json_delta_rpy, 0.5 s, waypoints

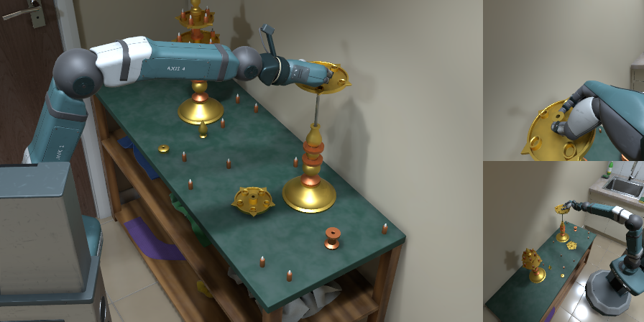R 330 -646 408, 75 -41 -53, -48 -88 0, 9, tips 15 29 124, 15 62 125, 7 45 63. Base. Camera -988 -404 1253, 76 -3 -65, -4 -100 0

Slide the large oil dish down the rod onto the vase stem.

{"arm": {"position": {"x": -0.4, "y": 0.8, "z": -7.4}, "rotation": {"roll": 0.0, "pitch": -0.1, "yaw": 0.0}, "grip": 0.00, "thumb": {"thumb_x": 3.0, "thumb_y": 20.0, "thumb_z": -6.0}, "index": {"index_x": 4.0, "index_y": -20.2, "index_z": -7.9}, "middle": {"middle_x": 0.0, "middle_y": 0.1, "middle_z": 0.0}}}
